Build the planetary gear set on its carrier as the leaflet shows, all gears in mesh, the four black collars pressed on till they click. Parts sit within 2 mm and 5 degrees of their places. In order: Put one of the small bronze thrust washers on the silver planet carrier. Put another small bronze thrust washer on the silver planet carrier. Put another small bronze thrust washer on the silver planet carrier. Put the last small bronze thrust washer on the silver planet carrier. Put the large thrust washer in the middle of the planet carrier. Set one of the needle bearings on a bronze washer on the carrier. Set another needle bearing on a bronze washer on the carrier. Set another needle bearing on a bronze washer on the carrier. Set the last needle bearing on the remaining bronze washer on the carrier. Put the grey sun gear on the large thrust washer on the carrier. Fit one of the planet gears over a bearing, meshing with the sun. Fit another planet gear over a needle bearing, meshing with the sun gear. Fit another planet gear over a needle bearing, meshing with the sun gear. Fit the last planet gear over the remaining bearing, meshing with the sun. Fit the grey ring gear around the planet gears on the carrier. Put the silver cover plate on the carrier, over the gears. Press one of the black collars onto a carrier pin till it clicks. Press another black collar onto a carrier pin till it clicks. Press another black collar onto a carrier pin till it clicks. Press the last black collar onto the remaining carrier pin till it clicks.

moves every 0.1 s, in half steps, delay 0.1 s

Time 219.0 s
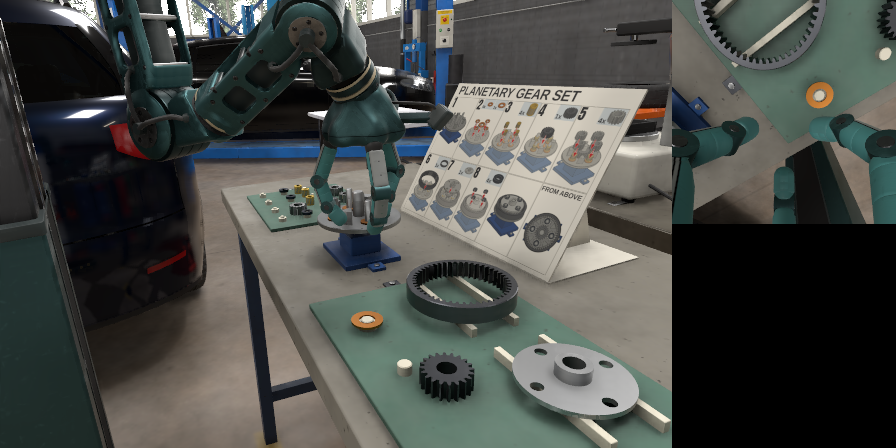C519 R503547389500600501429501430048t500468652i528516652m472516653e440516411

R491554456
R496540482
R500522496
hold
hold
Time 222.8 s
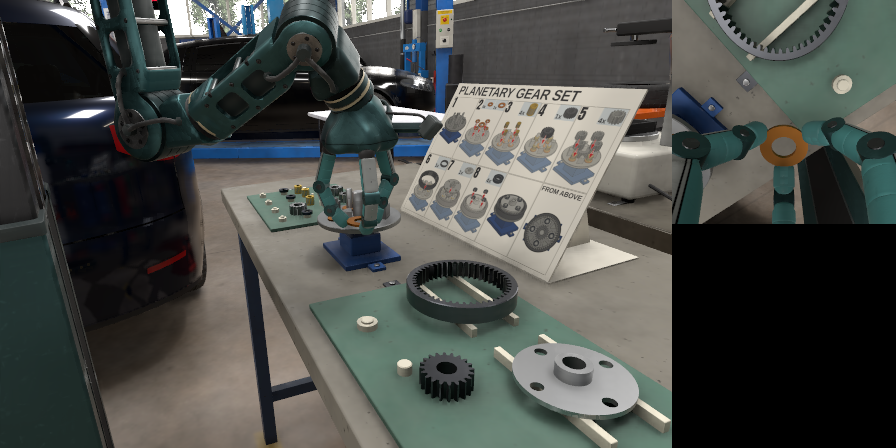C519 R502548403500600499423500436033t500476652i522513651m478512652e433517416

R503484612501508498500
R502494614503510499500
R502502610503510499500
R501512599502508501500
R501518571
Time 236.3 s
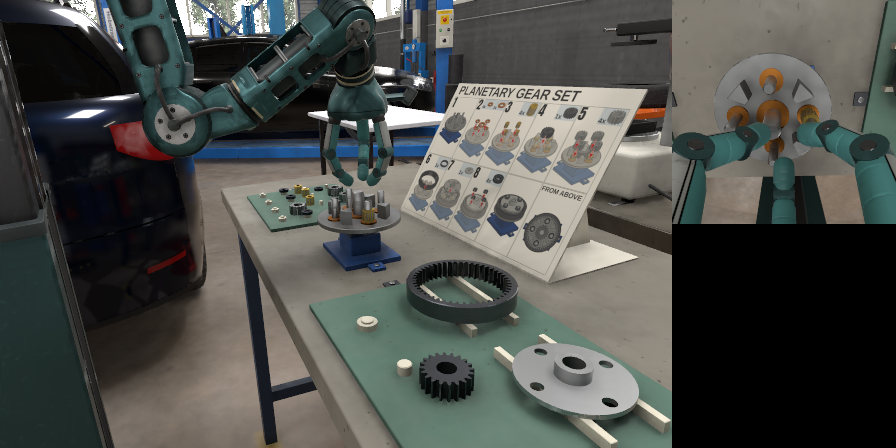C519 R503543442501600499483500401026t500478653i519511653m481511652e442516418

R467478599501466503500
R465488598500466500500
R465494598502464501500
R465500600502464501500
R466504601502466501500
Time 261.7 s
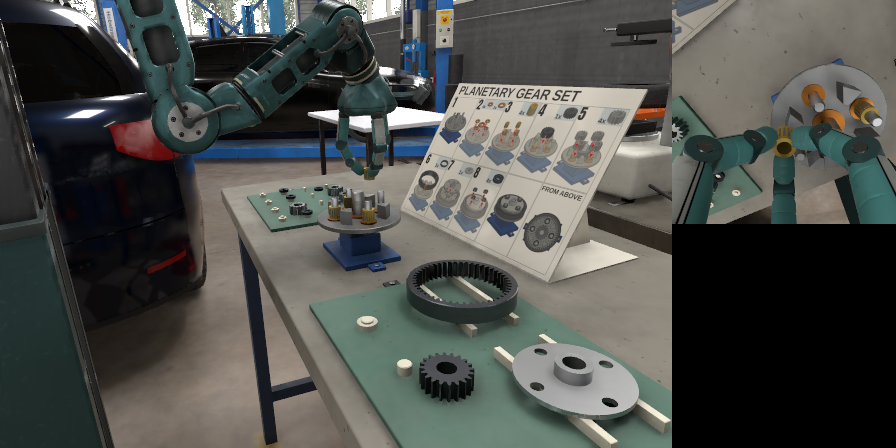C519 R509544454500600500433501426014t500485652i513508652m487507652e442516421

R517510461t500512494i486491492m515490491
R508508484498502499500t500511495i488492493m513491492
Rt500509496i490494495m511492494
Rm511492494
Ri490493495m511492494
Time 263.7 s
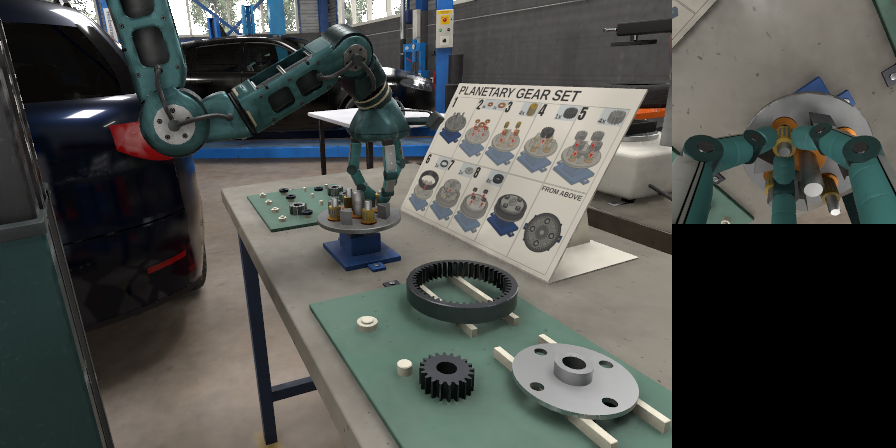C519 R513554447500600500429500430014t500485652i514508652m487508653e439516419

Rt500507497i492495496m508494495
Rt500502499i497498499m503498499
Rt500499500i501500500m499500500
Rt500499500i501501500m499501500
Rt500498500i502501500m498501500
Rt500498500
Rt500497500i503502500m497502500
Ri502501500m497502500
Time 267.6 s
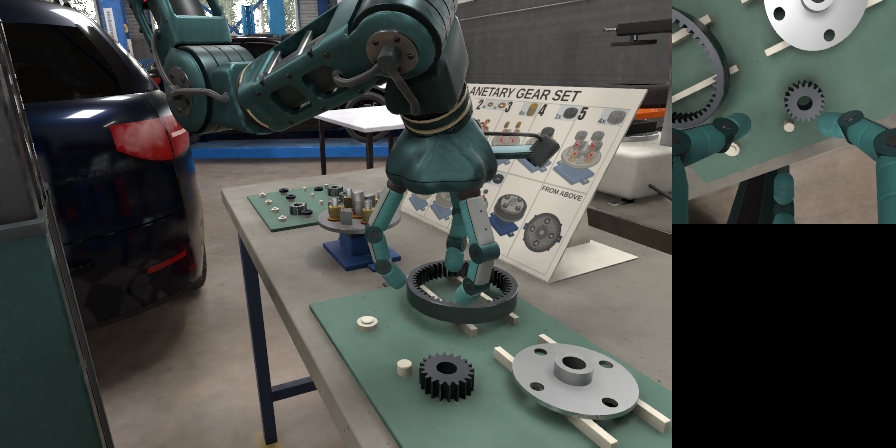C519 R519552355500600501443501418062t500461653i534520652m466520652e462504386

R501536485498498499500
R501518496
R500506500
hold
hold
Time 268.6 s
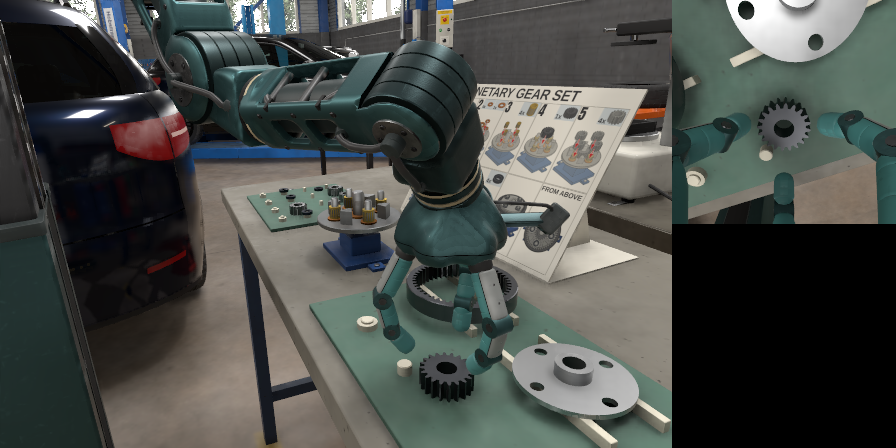C519 R520566350500600500445500416062t500461653i534520652m466520652e464501382

R498532499
R500516500
R500504500
hold
hold
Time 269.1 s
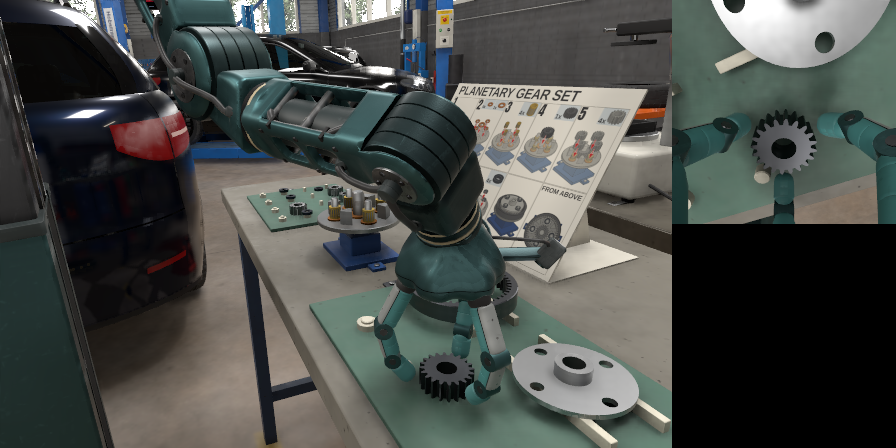C519 R520573350500600500445500416062t500461653i534520652m466520652e465501381

Rt500505500i496498500m504498500
R500502500
Rt500505500i496498500m504498500
Rt500505500i496498500m504498500
Rt500505500i496498500m504498500
Rt500501500i496498500m501500500
Rt500510497i488493496m512493496
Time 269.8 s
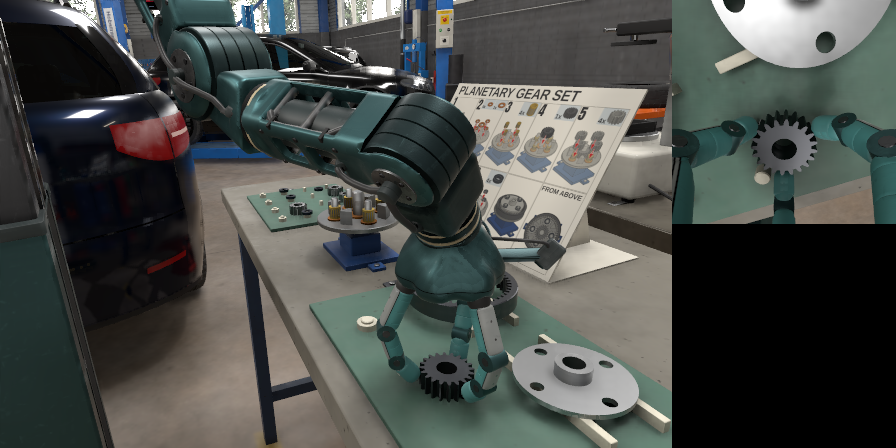C519 R520573350500600500445500416051t500467653i530517653m470517653e465501381

Rt500520492i476486489m524486489
Rt500528487i467481481m533481481
hold
R499490502i470483483
R499472504m531482483
R497450514500502500500
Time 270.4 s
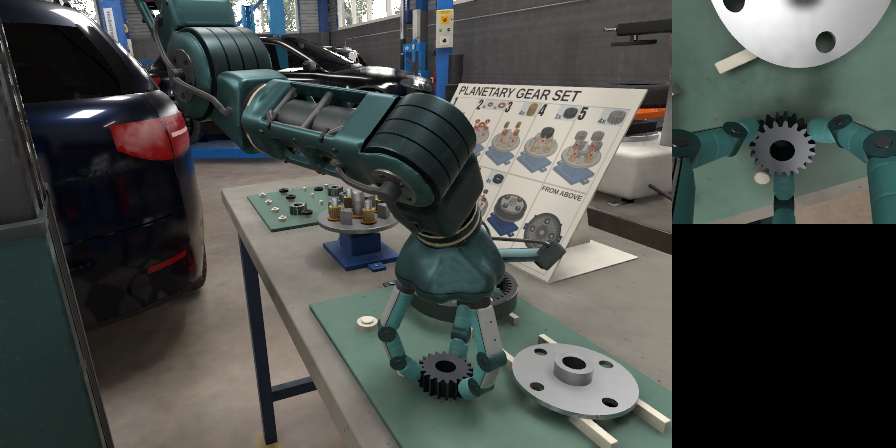C519 R520573350500600500445500416046t500469652i526515652m472516651e465501381

R494426532500506500500
R490418554500510500500
R487424574500510500500
R484438588499508502500
R482448594501506503500
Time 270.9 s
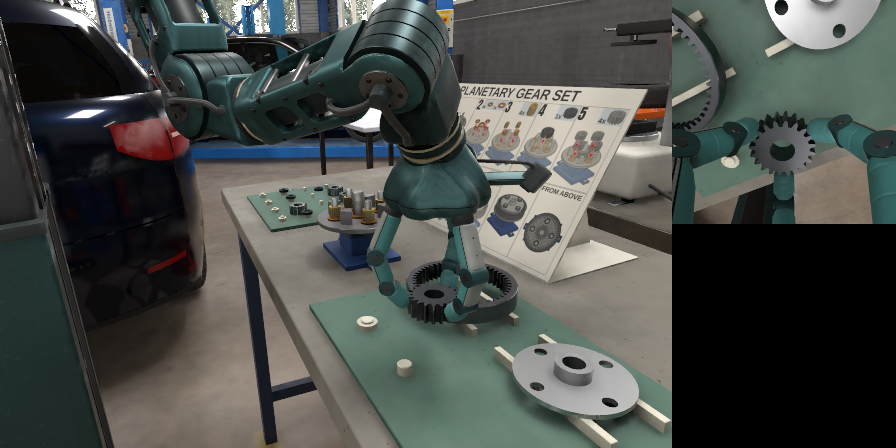C519 R518555360501600500440500420046t500469652i526515652m472516651e459507391

R483458596502506501500
R482466598
R482472600
R482476604500498500500m530481483
R482480604500494500500m530481483
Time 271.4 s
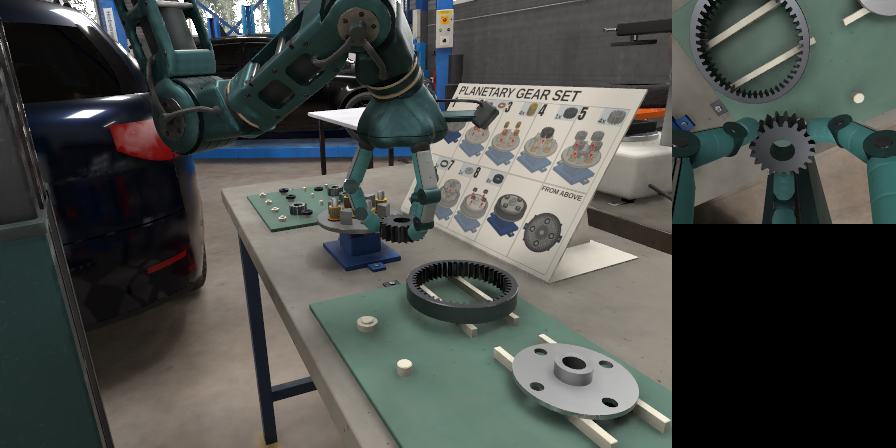C519 R513544386500600500437500422046t500469652i526515652m472516651e451513405

R482484604502492501500m530481483
R482488604502492501500m530481483
R482492604502490501500m530480483
R480496604503488499500m530480483
R480498606503488499500m530480483
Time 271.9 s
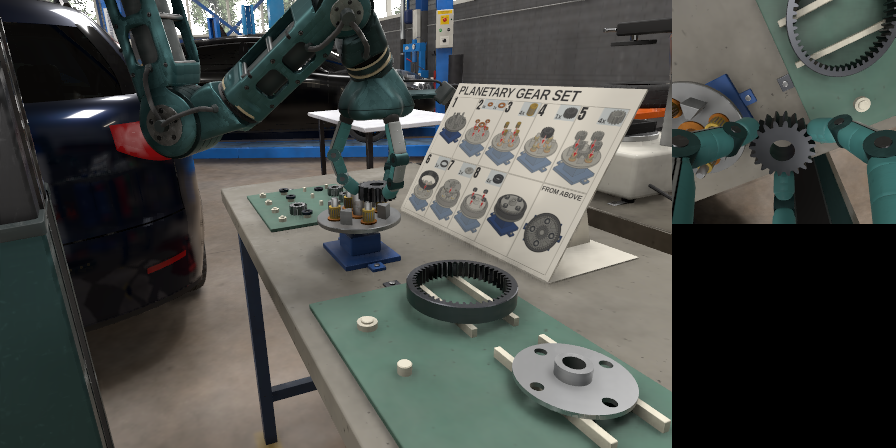C519 R508541414500600499443499418046t500469652i526515652m472516651e443516414

R481504602502486501500m530480483
R485510597500482500500m530480483
R488514579500484500500i471482484m530480483
R492516550502488501500m530480483
R496514522503492499500m530480483
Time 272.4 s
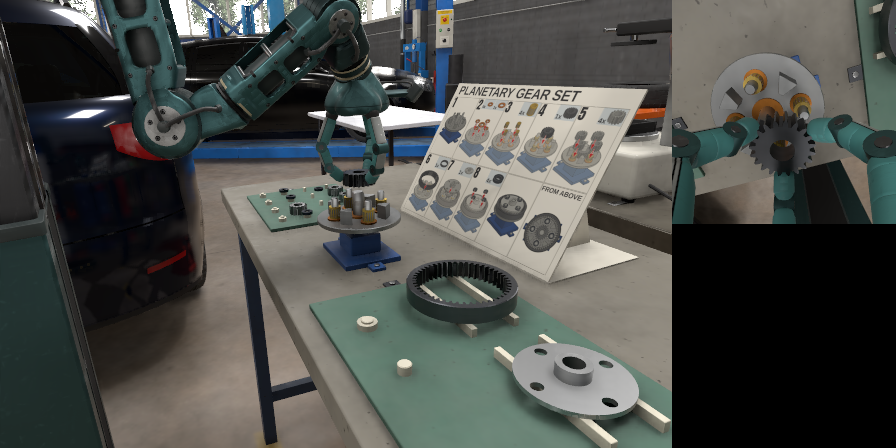C519 R503542440500600499454499411046t500469652i526515652m472516651e438516418

R500506506m530480483
Rm530480483
R500498500502500501500m530479483
Ri471482484m530479483
Ri471482484m529479483
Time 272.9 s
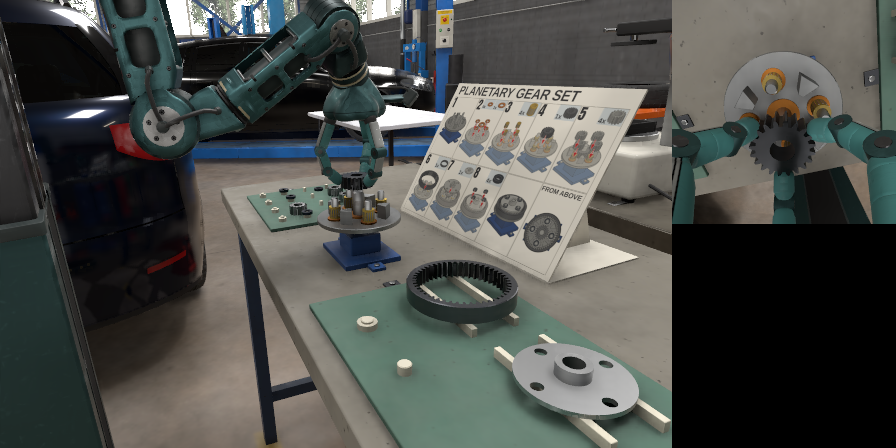C519 R503544443500600500458500409046t500469652i526515652m472516651e437516418

R500500500i471482484m529479483
R503504499i471482484m529479483
R503508499i471482484m529479483
R501512498i471482484m529479483
R500514500i471482484m529479483
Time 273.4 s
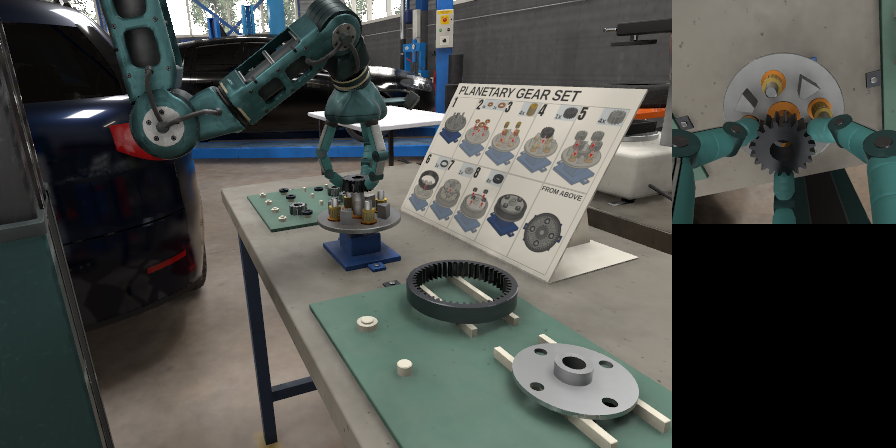C519 R503546443500600500458500409046t500469652i526515652m472516651e437516418

R500516500i471482484m529479483
R500514500i471482484m529479483
R500510500i471482484m529478483
R500506500i471482484m529478483
Ri471482484m529478483
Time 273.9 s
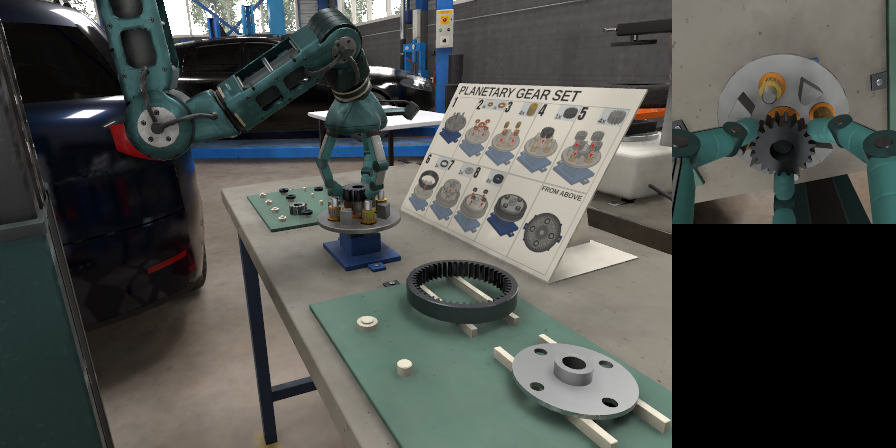C519 R503550443500600500458500409046t500469652i526515652m472516651e435517418

Ri471482484m529478483
Ri471482484m529478483
Ri471482484m529478483
R500500500t500514495i485490494m515488494
Rt500499500i499500500m501500500
Ri501500500m499500500
R500498500t500499500i501501500m499501500
Rt500499500i501501500m499501500
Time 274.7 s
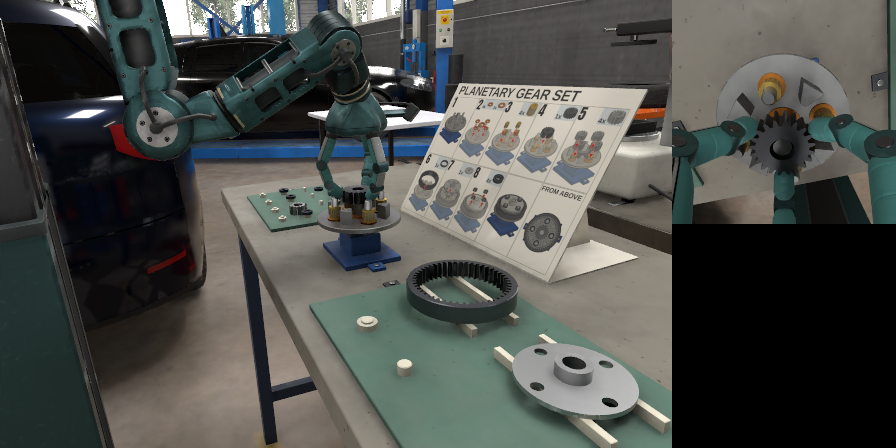C519 R503550443500600500458500409050t500466653i528516652m471517652e435517418

Rt500496500i503502500m497502500
Rt500495500i505503500
Rm497502500
Rt500498500i503502500
hold
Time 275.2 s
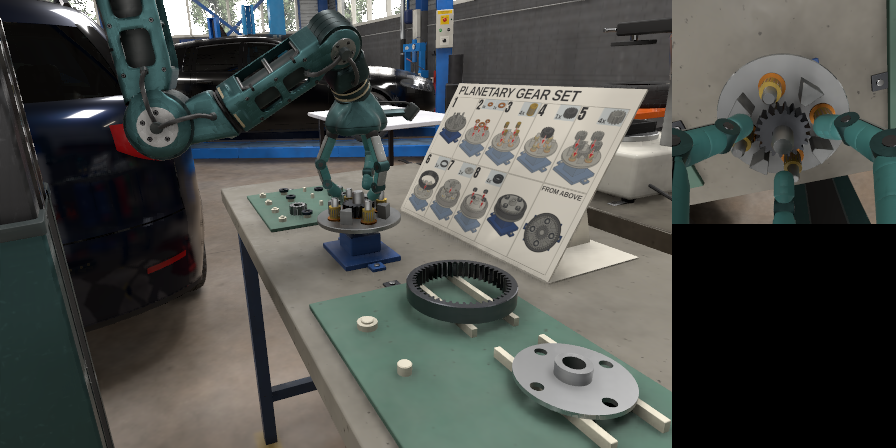C519 R503550443500600500458500409058t500462652i532519652m468519652e435517418

R500496500
R500490500m498501501
R500486500
R500486500m499500500
R500490500
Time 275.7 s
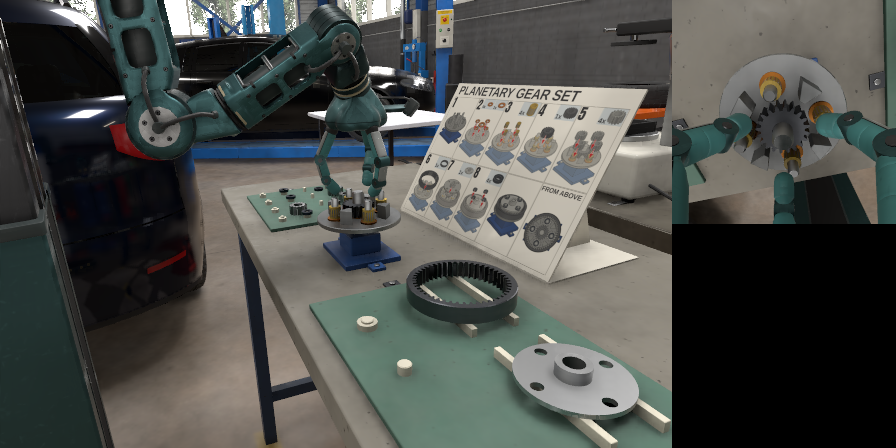C519 R503548443500600500458500409061t500461652i534519652m466520653e436516418

hold
hold
hold
R499490515t500505500i496498500m504498500
R500482534
R501486566500498500500t500505500i496498500m504498500
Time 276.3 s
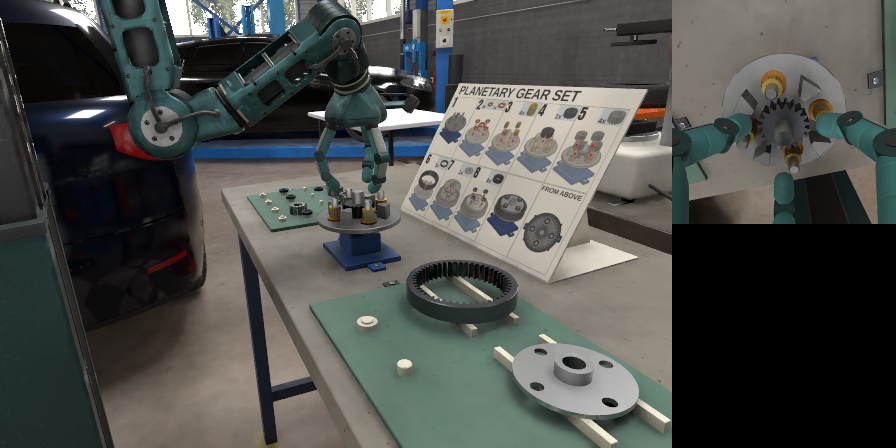C519 R503546444500600500457500409060t500462652i533519652m466519652e437516418

R503494595t500503500i497498500m504498500
R502504610500496500500t500503499i496498499m504498499
R503512612t500501500i499499500m501499500
R501518611500496500500t500503499i497498499m503498499
R502522610t500506498i493496498m507496498
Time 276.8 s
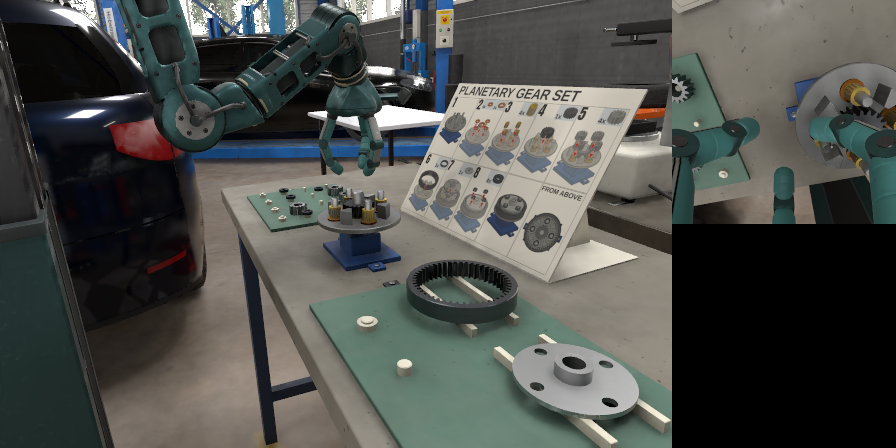C519 R503546468500600499460499409047t500468652i528516652m472516652e443515424

R502530608503496499500t500501500i499499500m501499500
R501538605t500497501i502501501m498501501
R501548594503496499500
R502554580
R503548550
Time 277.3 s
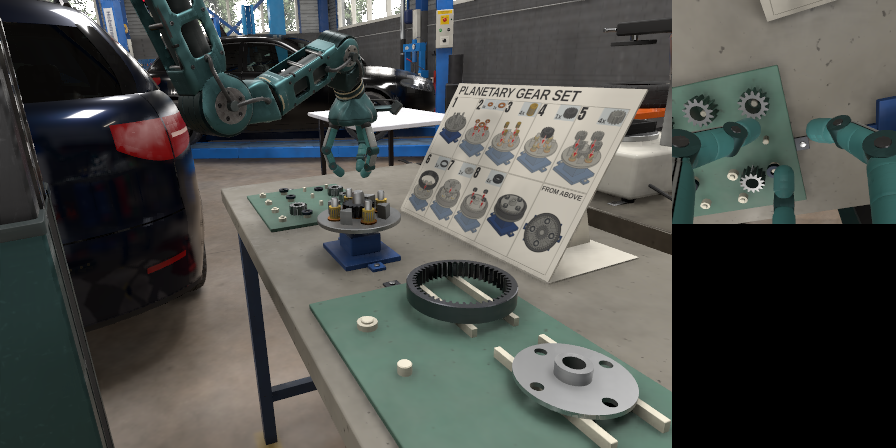C519 R504555496500600499463499407045t500469652i526515652m473515652e450512436

R502536522
R502520505
hold
hold
R501512498
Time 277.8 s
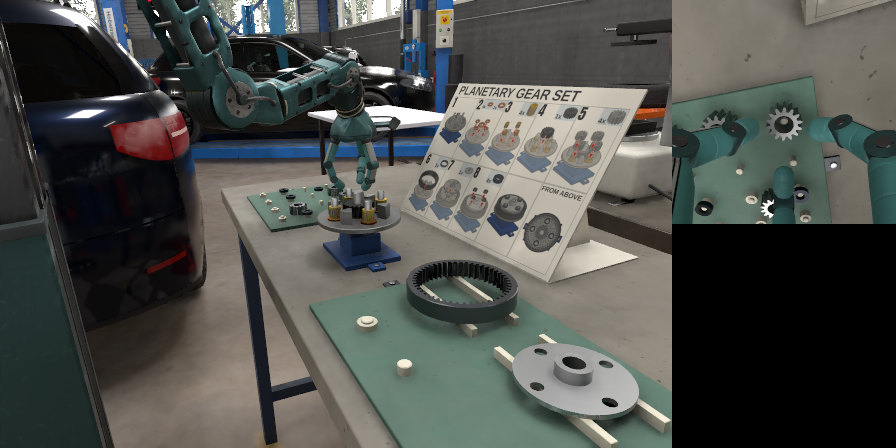C519 R504562503500600500463500407046t500468652i527516652m473516652e452511439

R501526498
R500536500
R500538500
R500534500
R500526500
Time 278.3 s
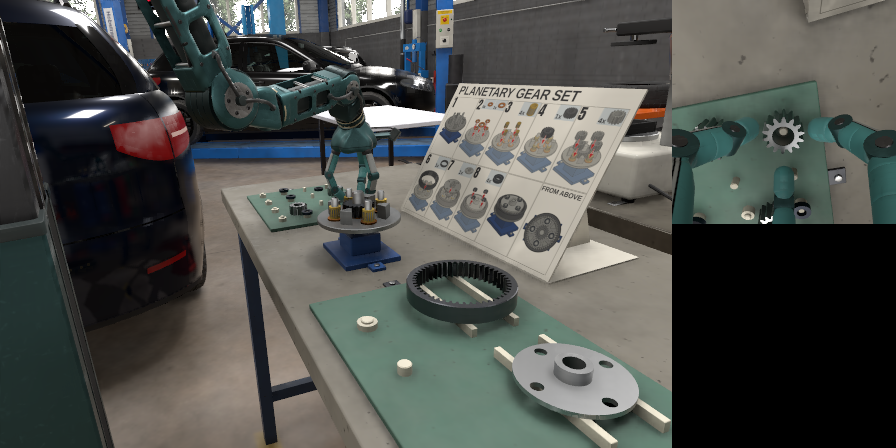C519 R504569503500600500463500407047t500468652i527516652m473516652e452511439

R500514500
hold
hold
hold
Rt500504500i497498500m504498500
hold
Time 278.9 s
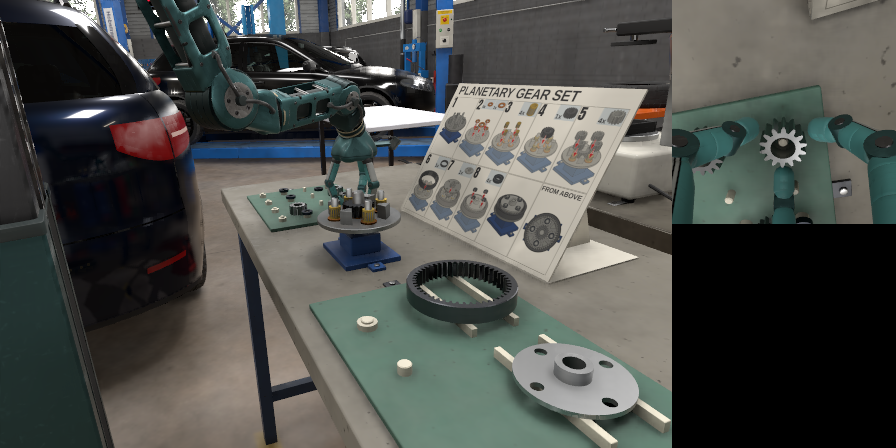C519 R504573503500600500463500407046t500468652i527516652m473516652e452511439

Rt500504500i497498500
Rt500504500i497498500m504498500
Rt500504500i497498500m504498500
Rt500502500i497498500
Ri499500500m501499500
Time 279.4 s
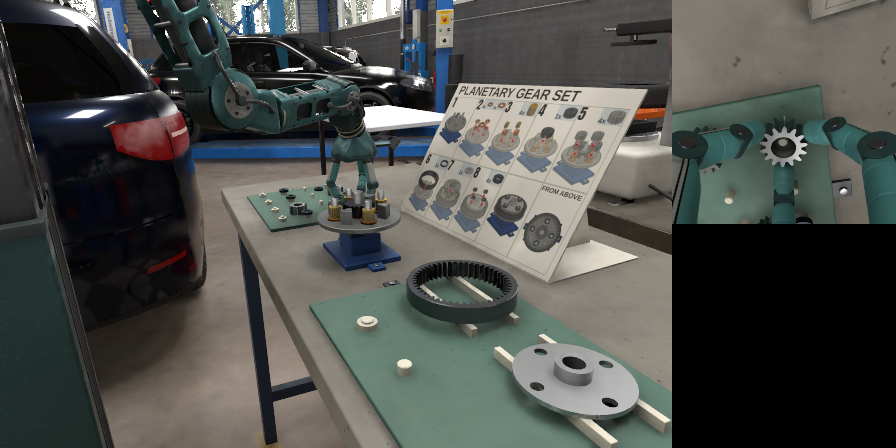C519 R504573503500600500463500407036t500474653i523513652m477513653e452511439

Rt500509496i489494495m512493495
Rt500518492i478487488m522487488
Rt500524488i472484483m529484482
R500490500t500521491i476486487m524486486
R500476500t500516493i482489491m518490491
R500452496500498500500
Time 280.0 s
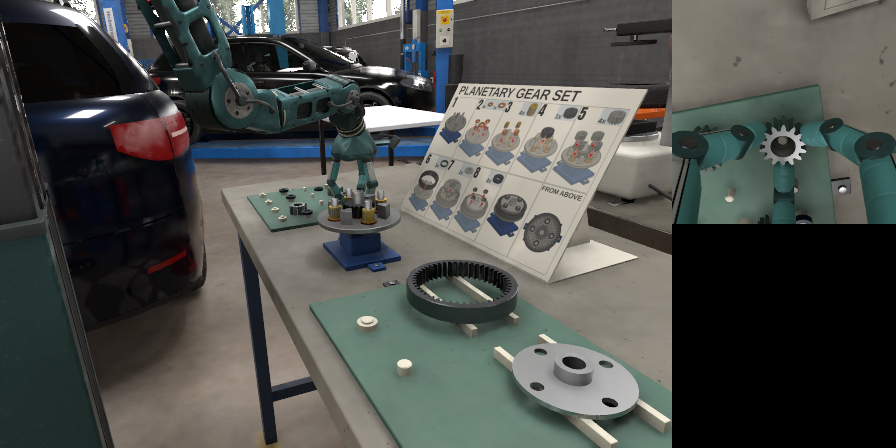C519 R504571503500600500463500407031t500475652i521512651m480512651e451511439

R499428487499494502500
R498414471499490502500t500519492i479487489m520488489
R496416454500488500500t500521490i477486486m523486486
R492426435500486500500t500523489i474484484m526485484
R492440420499484502500i474484484
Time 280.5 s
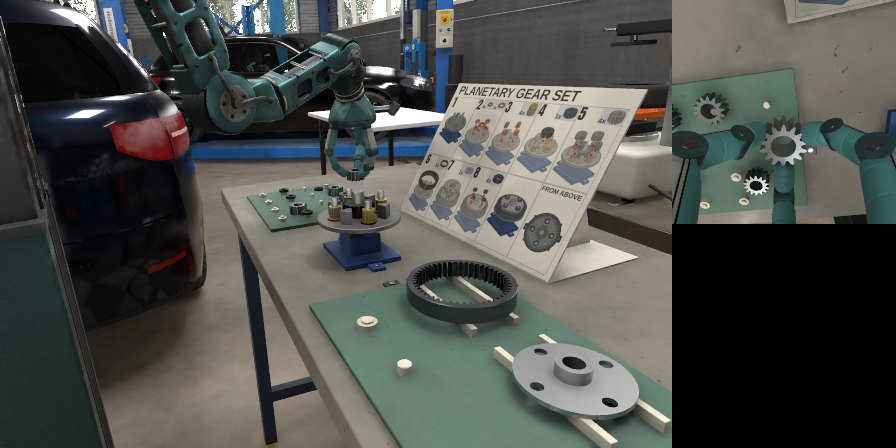C519 R503552496501600501470501405031t500475652i521512651m480512651e451512436

R491454411497484501500i474484484m525485484
R490464407497486501500i475484484m525485484
R490476402497486501500
R490488400499484502500
R490498402499486502500
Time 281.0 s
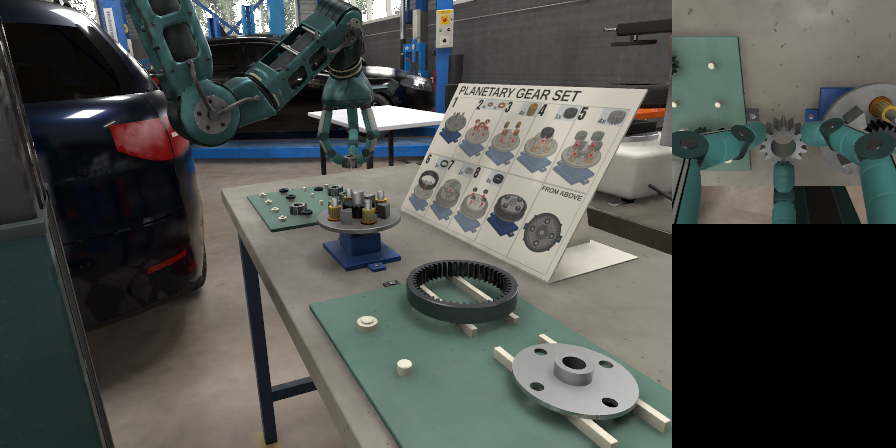C519 R501542471501600500484501401031t500475652i521512651m480511651e447514427

R491508409497488501500i475484484m525485484
R493516429497490501500i475484484m525485484
R495522457i475484484m525484484
R499518480i475484484m525484484
Ri475484484m525484484
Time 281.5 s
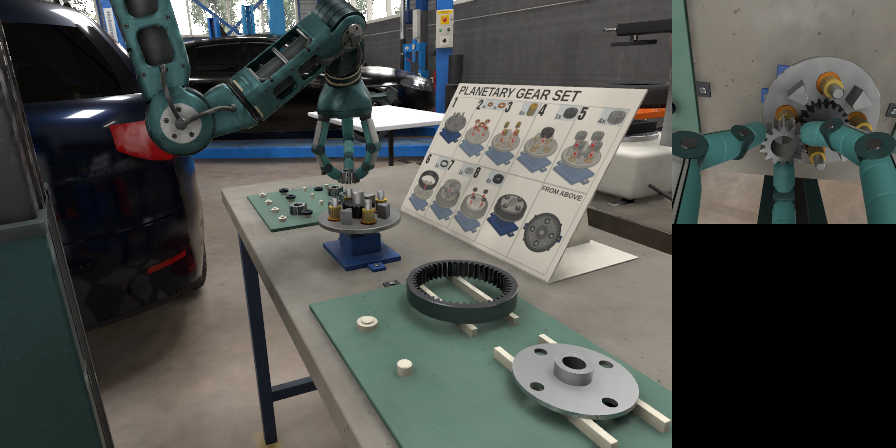C519 R499545453500600500492500400031t500475652i521512651m480511651e441516420

Ri475483484m525484484
Ri475483484m525484484
Ri475483484m525484484
R498502499i475483484m525484484
R498504499500502500500i475483484m524484484
R498508499i475483484m524484484
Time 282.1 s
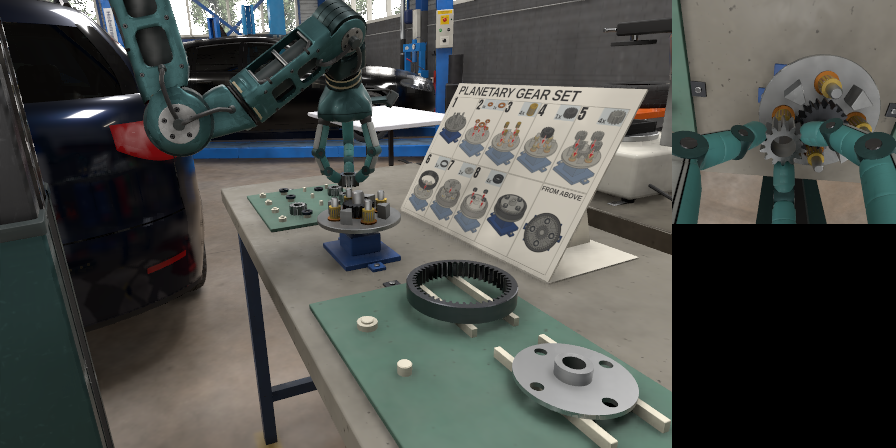C519 R499546453500600500492500400031t500475652i521512651m480511651e440516420

R498512499500502500500i475483484m524484484
R501516498i475483484m524484485
R500516500i475483484m524484485
R500516500i476483484m524484485
R500516500501500498500i476483484m524484485
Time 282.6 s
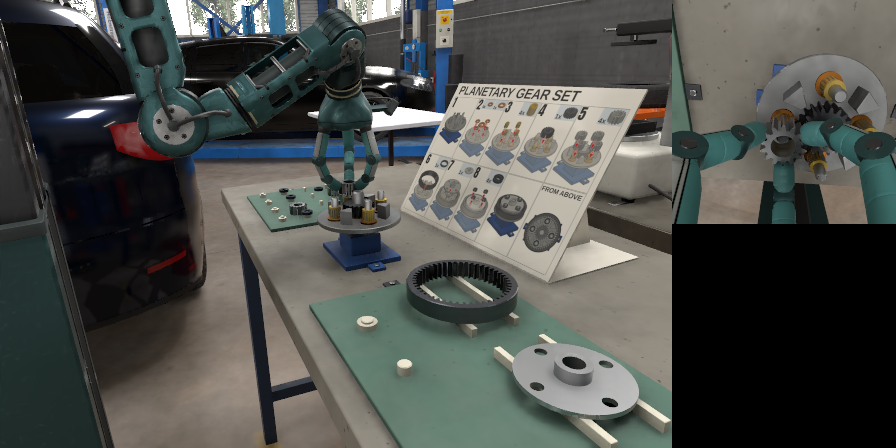C519 R499550453500600500490500400031t500475652i521512651m480511651e438516419

R500516500i476483484m524484485
R500512500i476482484m524484485
R500508500i476482484m524484485
Ri476482484m524484485
Ri476482484m524484485
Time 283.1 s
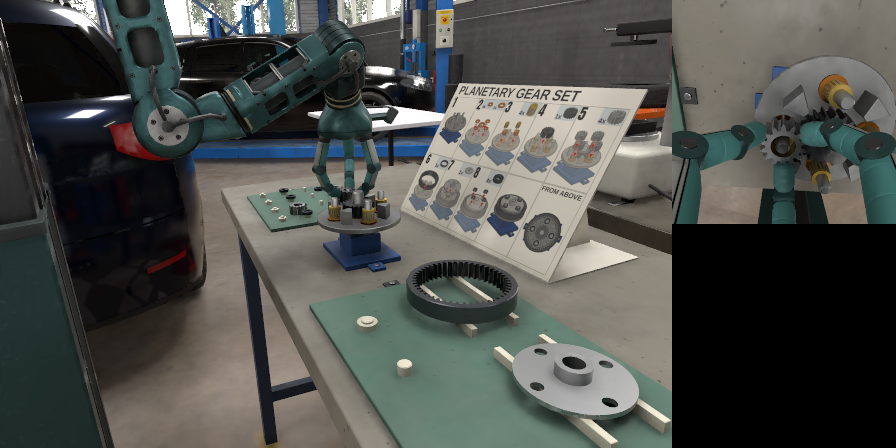C519 R499553453500600500490500400031t500475652i521512651m480511651e437516419

Ri476482484m524484485
Ri476482484m524483485
Ri476482484m524483485
Rt500512495i487490493m513491493
Rt500501500i499500500m501500500
Rt500499500i501500500m499500500
Rt500499500i501501500m499501500
Rt500499500i501501500m499501500
Rt500498500i502501500m498501500
Rt500497500i503502500m496502500
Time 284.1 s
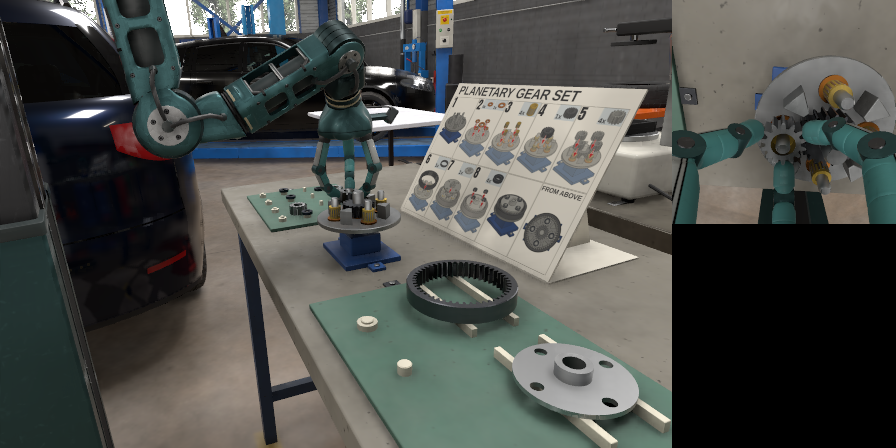C519 R499553453500600500490500400036t500472652i523513652m478512652e437516419

hold
Rt500499499m496502500
hold
R499494502
R500482506m498501501
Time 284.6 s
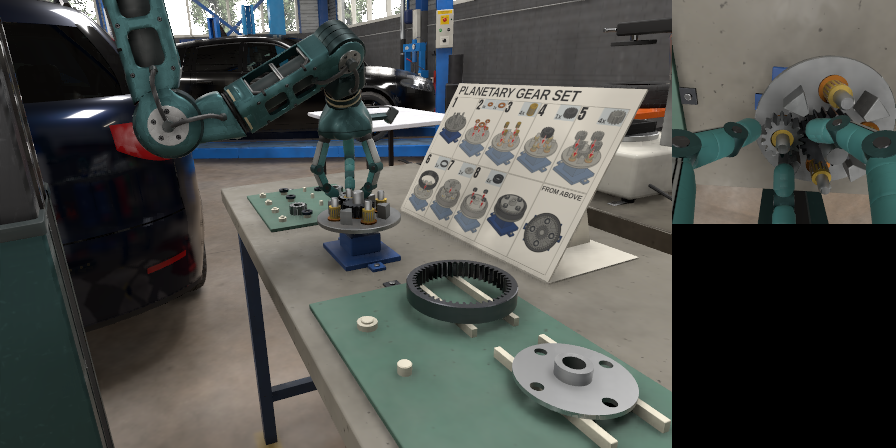C519 R499553453500600500490500400042t500470652i526515652m476514651e437516419

R500476528t500499501m498501501
R500476562i501501501
R500484592t500499501
R500492607t500499500i502501500
R499500611
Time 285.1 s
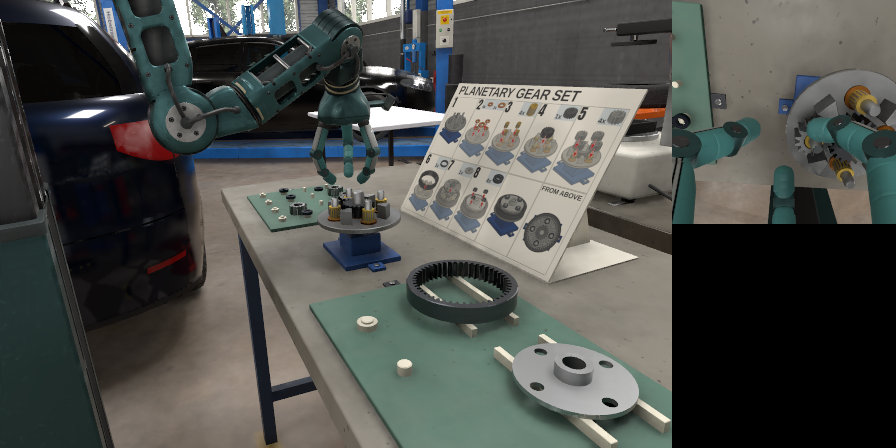C519 R499548465501600500490500400045t500469652i527515652m473515652e442516422

R500504609502498501500
R500508609
R500514609
R502520610
R500524607
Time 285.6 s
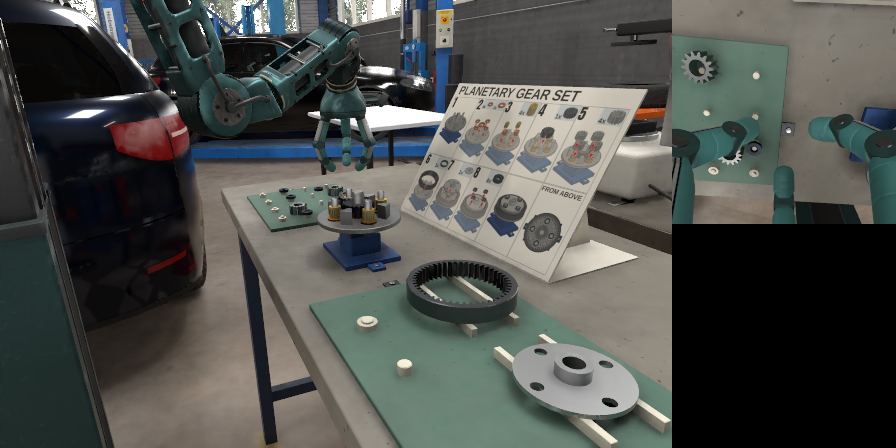C519 R499550494500600499491499400046t500468652i528516652m473515652e450512435

R501532601503498499500
R500544590
R501546566
R502538535
R504526512
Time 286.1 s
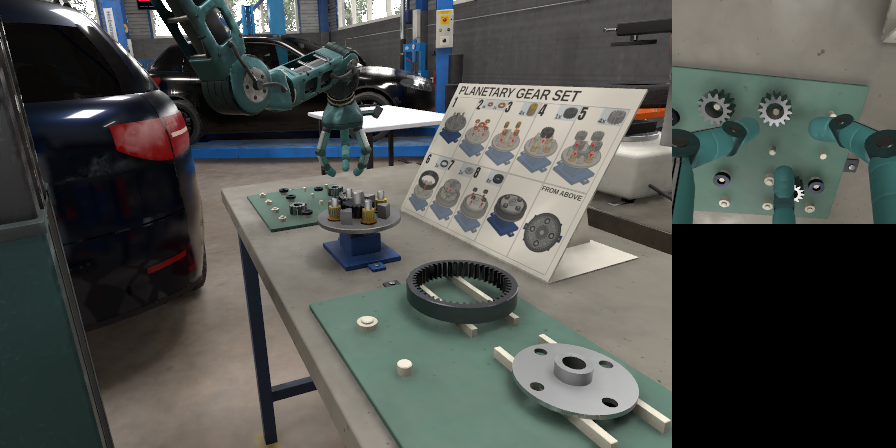C519 R498559519500600499492499400047t500468652i528516652m473516652e456506450

R501512503
hold
R500500500500500500500
hold
hold
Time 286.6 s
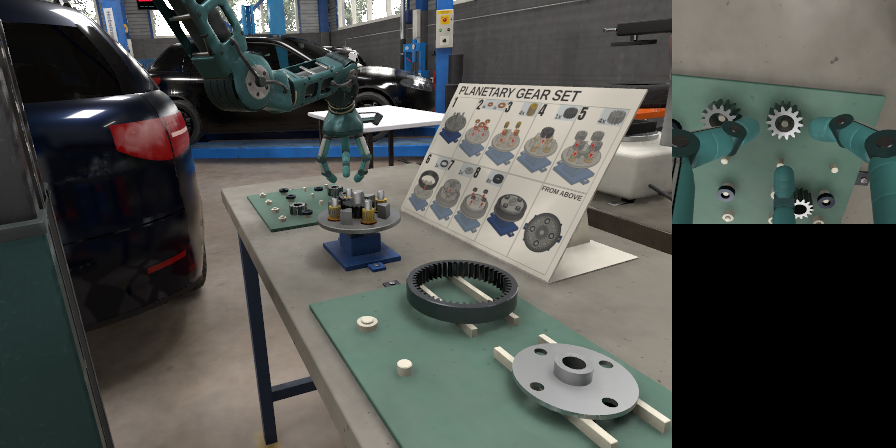C519 R499562520500600500492500400047t500468652i528516652m473516652e457505451

R503512499
R503524497
R503534499
R502538501
R500534500
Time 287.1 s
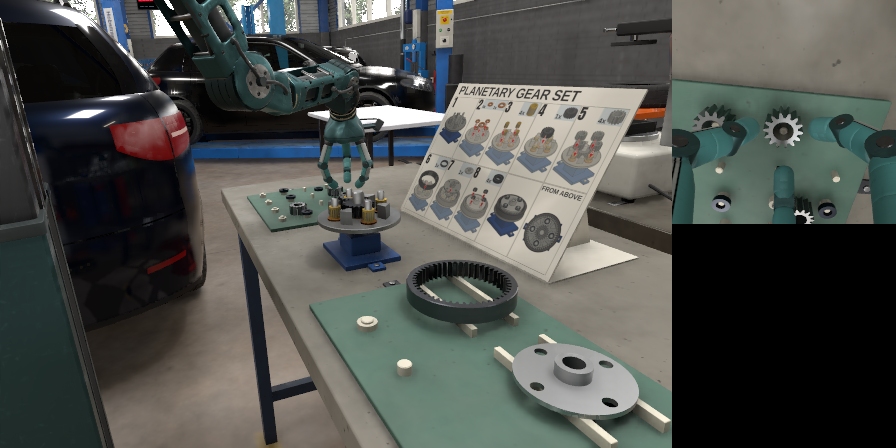C519 R499567520500600500492500400047t500468652i528516652m473516652e457505451

R500528500
R500516500
hold
hold
Rt500502500i499499500m502499500
Rt500505500i497498500m504498500
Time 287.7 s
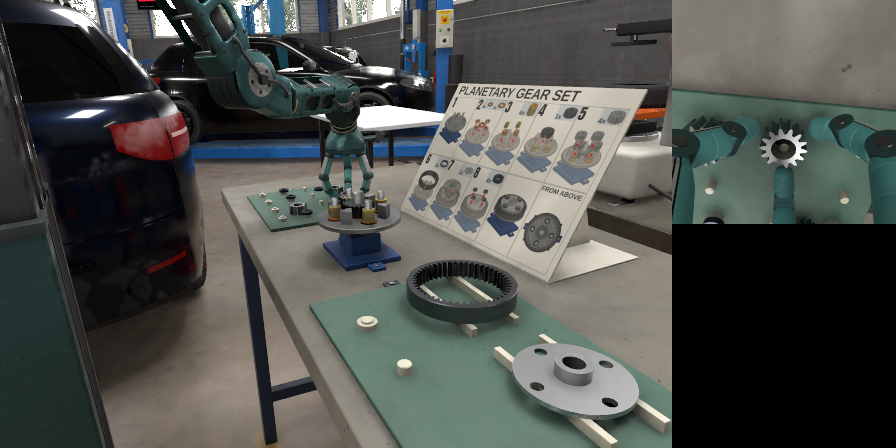C519 R499573520500600500492500400047t500468652i528516652m473516652e458505452

hold
Rt500504500i497498500m504498500
Rt500504500i497498500m504498500
Rt500502500i497498500m499500500
Rt500499500i497498500
